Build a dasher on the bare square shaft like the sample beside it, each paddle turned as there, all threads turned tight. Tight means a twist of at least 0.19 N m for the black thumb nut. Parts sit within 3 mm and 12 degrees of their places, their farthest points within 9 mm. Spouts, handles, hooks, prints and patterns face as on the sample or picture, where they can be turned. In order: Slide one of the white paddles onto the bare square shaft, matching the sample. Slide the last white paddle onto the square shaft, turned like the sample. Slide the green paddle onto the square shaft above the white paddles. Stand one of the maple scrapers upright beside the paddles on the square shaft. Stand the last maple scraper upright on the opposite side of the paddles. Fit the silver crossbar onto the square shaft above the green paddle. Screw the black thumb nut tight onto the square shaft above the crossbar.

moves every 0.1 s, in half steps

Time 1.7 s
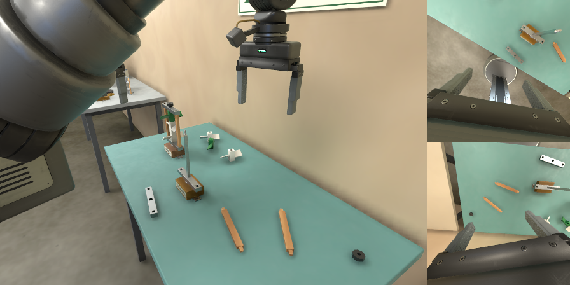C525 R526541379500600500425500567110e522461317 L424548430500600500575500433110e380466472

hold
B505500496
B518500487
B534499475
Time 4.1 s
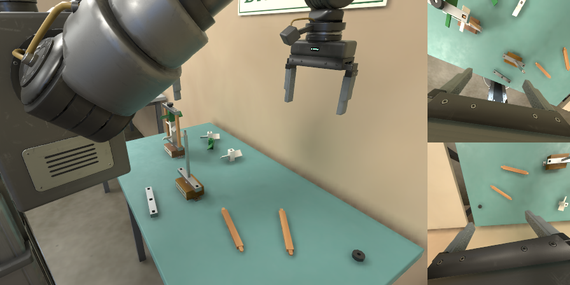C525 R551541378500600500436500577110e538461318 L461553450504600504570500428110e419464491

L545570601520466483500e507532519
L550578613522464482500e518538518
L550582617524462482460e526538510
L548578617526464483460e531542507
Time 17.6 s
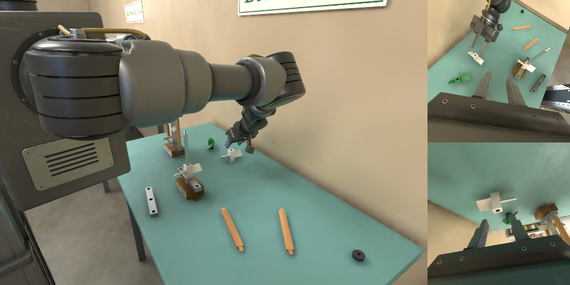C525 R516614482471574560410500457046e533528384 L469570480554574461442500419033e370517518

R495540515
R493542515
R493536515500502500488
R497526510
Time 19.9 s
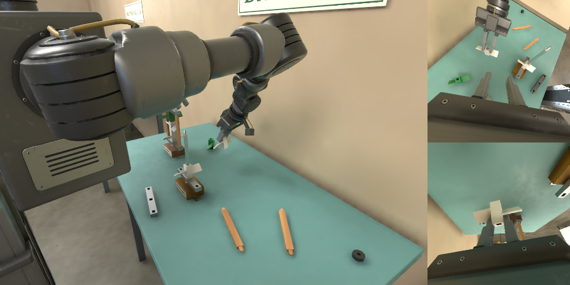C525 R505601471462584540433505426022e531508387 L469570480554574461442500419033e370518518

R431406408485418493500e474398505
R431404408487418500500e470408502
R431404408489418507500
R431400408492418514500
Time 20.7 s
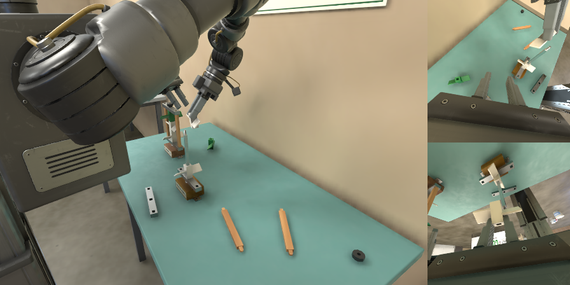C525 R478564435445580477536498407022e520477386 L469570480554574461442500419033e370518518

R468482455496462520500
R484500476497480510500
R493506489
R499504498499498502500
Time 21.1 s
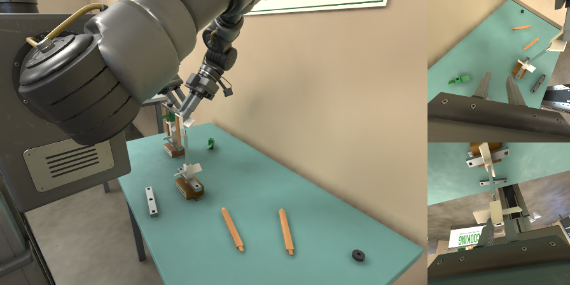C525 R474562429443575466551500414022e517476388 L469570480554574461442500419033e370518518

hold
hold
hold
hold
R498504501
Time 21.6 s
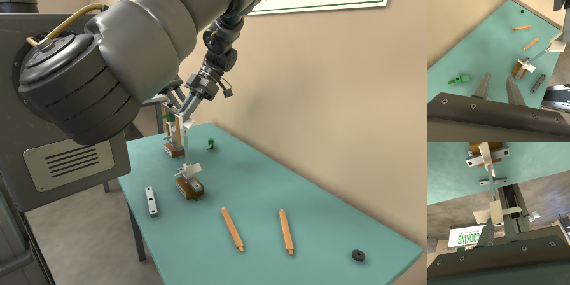C525 R474563429443574465552500414022e518476388 L469570480554574461442500419033e370518518

R498508501
R498518499
R498526499
R498534499
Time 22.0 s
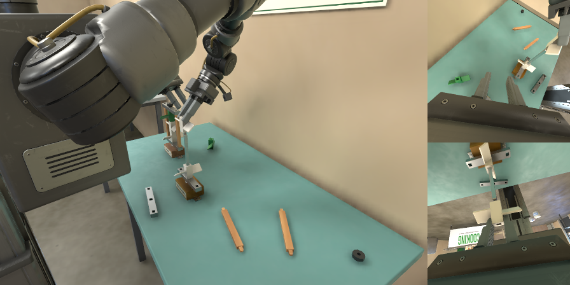C525 R473566429443574465552500414022e518478389 L469570480554574461442500419033e370518518

R500542500
R500562500
R500582500
R500596500e507570525
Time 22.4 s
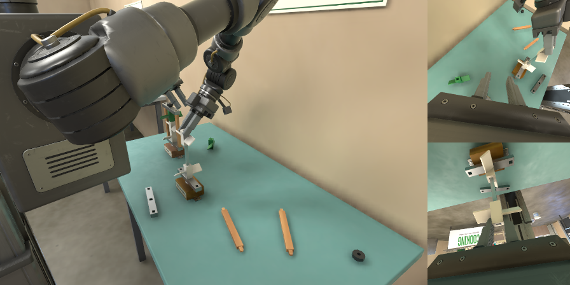C525 R473579430443574465552500414022e518486393 L469570480554574461442500419033e370518518

R502598501e508578523
R500586500e507574519
R499566498e502560513
R499540498e502538507
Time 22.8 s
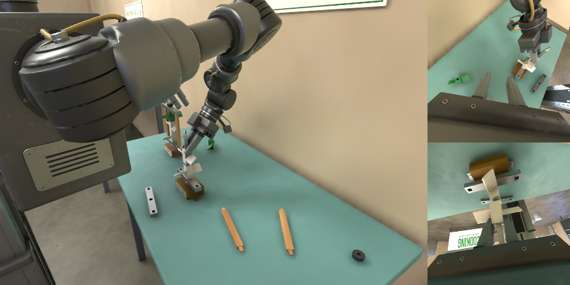C525 R473595429442574465552500414022e519500397 L469570480554574461442500419033e370518518

R500520500
hold
hold
hold
R501500498500500500512
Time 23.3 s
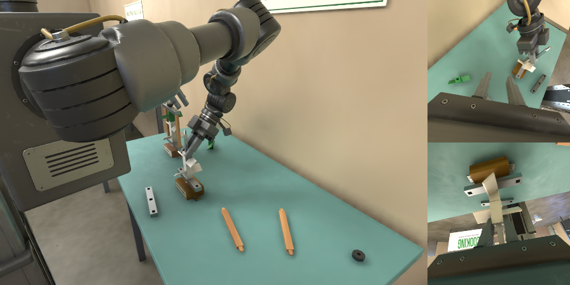C525 R473596430443574465552500414022e519502397 L469570480554574461442500419033e370518518

hold
hold
R500498500
hold
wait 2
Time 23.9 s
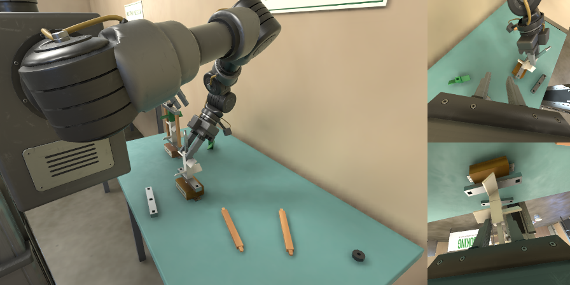C525 R473596430443574465552500414034e519502397 L469570480554574461442500419033e370518518

R505494504 L505506506503506503506
R513488506500500500503 L509514511506514508512
R528476512502498499500 L522530525512530514500e572482503
R540468512509496498507 L532546541521544521500e609470497
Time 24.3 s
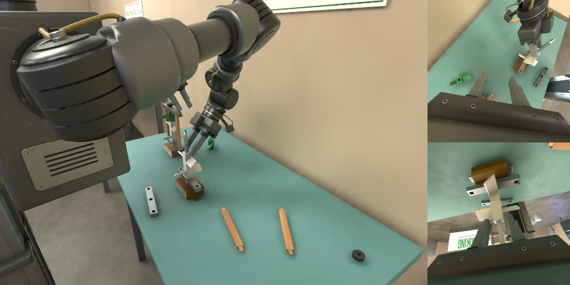C525 R476593431443575466552500415043e519500397 L471574483544579458431500427045e376516519

R549472496521490498500 L542564554530556526500
R552488472536484498500e556466439 L548578562536562525500
R551506442551478497500e584472406 L551584566541564523500
R548522423564472494500e606494375 L552590570544568520500
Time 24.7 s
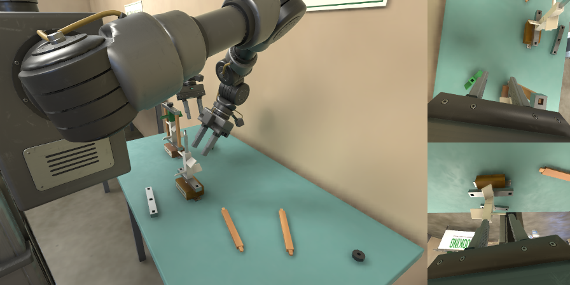C525 R485591427447582477560517422044e528494387 L479587494518591464410500456045e406511514

R545534411570468490500e607512359 L555592573548568514500
R544540409571466486503e600534348 L557590575549568511500
R542546408570464481500e587554342 L550580569544560505500
R542548410570464477500e576572329 L543564559537550501500
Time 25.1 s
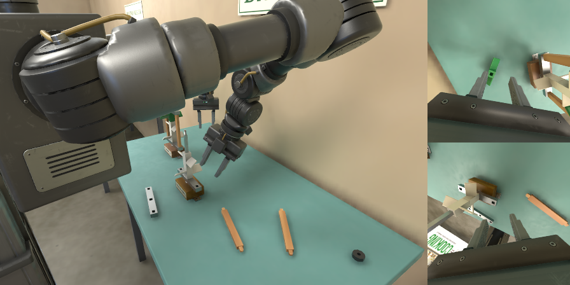C525 R495600408457590511579543456047e547499358 L490605509499600491400500503045e434512500

R542550408566464474500e560590315 L528540538523532499500
R542550408567466470500e539598299 L515524521515516498500e520510483
R544548409566466468500e512604280 L504510507507506498500e503502497
R544548409565466463500e480604266
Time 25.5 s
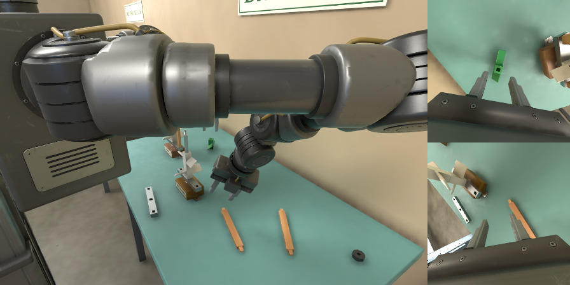C525 R503609390468585542593537495047e556517321 L493610512500600500401500514045e439514496

R544546409562468460500e451590268
R542544410559470457500
R539538420551476461500
R532528436541480468500 L500500500
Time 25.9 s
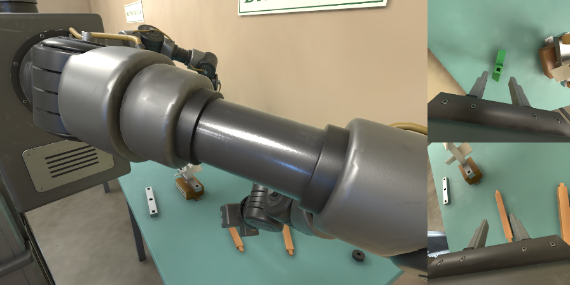C525 R511617374479572566597510521047e545531281 L493609512500600500401500514045e439514496

R520518462527488479500
R510510482514492488500
R504504495
hold
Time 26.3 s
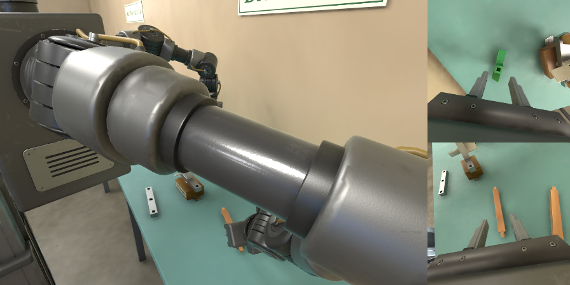C525 R513619370481567572597500526047e540532273 L494610512500600500401500514045e439514496

hold
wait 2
L500510500
L501522498
L501538498
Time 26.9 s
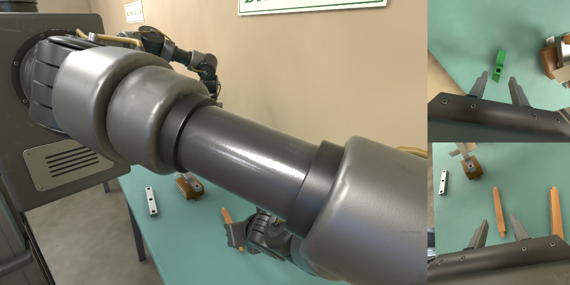C525 R513619370481567572597500526047e540532273 L493611512500600500401500514045e439516496

L501544498
L501546498
L500540500500500500489
L500530500
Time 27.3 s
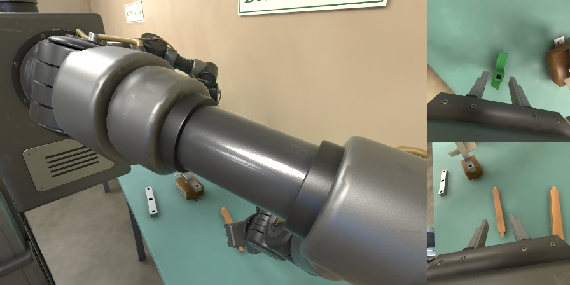C525 R513619370481567572597500526047e540532273 L494620512500600500401500514045e441522494

L500516500
L500508500
L500502500
hold
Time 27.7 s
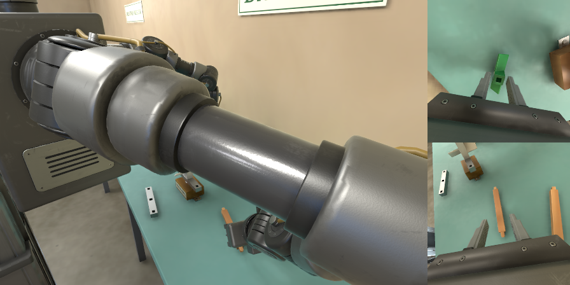C525 R513619370481567572597500526047e540532273 L494622512500600500401500514034e442524494

L500498500500500500483
hold
hold
L500500500
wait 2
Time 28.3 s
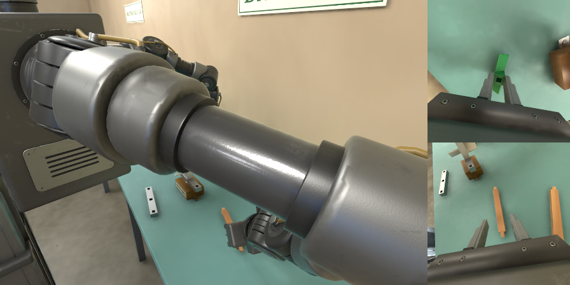C525 R513619370481567572597500526047e540532273 L494622512500600500401500514022e442524494

L498490499
L499478498
L496458486500504500500
L493440469500510500500
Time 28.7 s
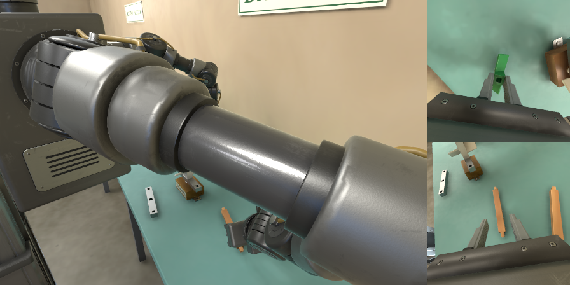C525 R513619370481567572597500526047e540532273 L493619511500600500401500514022e440521495

L487424440500520500500
L479418416498526499500
L476418399498532499500
L474418392499534502500
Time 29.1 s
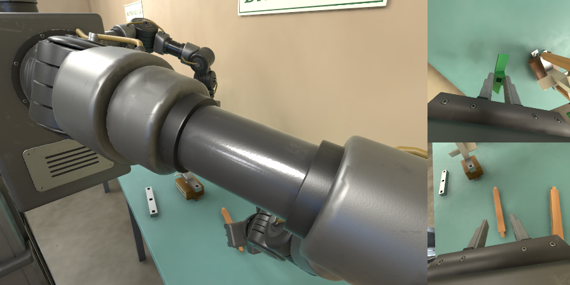C525 R513619370481567572597500526047e540532273 L490602494501600500405501533022e434508499

L473420388499534502500e494428492
L474420386499536502500e500432485
L474420386498536501500e504434480
L474418386498536501500
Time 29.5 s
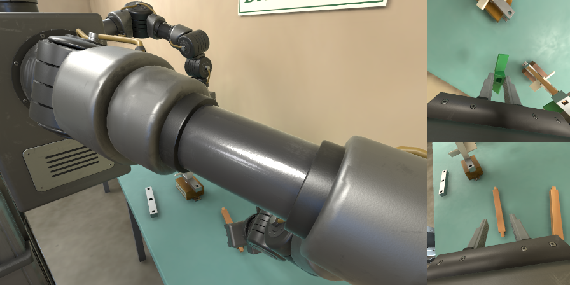C525 R513619370481567572597500526047e540532273 L485586473500600501416500554022e434495498

L474418386498534501500
L474418386499534502500
L474418386499536502500e517426449
L474420386499536502500e515412438
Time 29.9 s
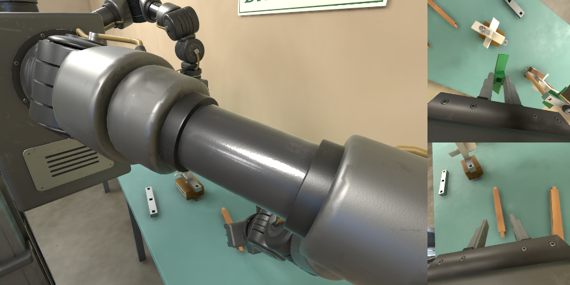C525 R513619370481567572597500526047e540532273 L480570452500600501430500572022e436482490

R500498500 L473430389499534502500e515420436
L475442396499532502500e518440441
L479466416498526501500e518466453
L488490442498518499500
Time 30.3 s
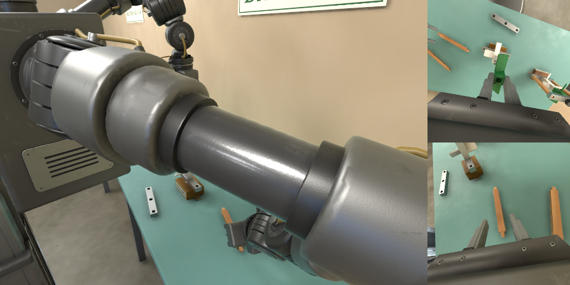C525 R513619370481567572597500526047e540532273 L476561433500600501446500584022e439470479

L493504469498510499500
L498506487
hold
hold
hold
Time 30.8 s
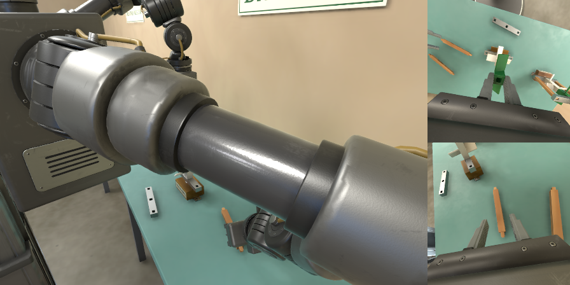C525 R513619370481567572597500526047e540532273 L475562430500600500448500586022e441470477

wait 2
L500504500
L500508500
L501518498
L500524500
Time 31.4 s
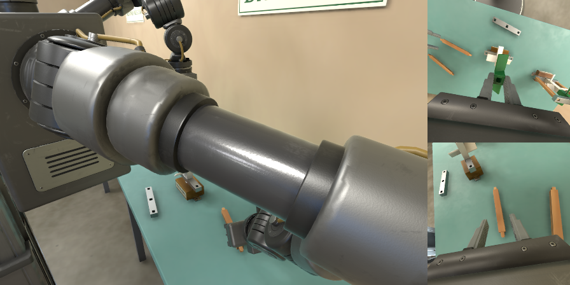C525 R513619370481567572597500526047e540532273 L475563430500600500448500585022e442471477

L500532500
L500538500
L500554500
L498570499
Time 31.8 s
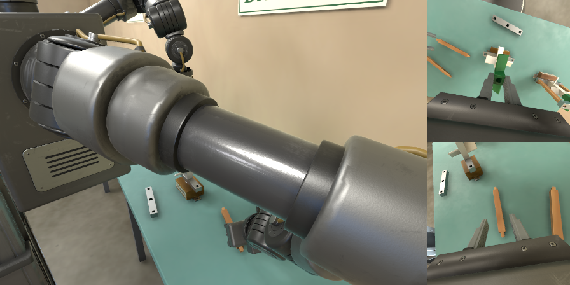C525 R513619370481567572597500526047e540532273 L475571430500600500448500585022e445476478

L498572499
L500560500
L499538502
L500518500
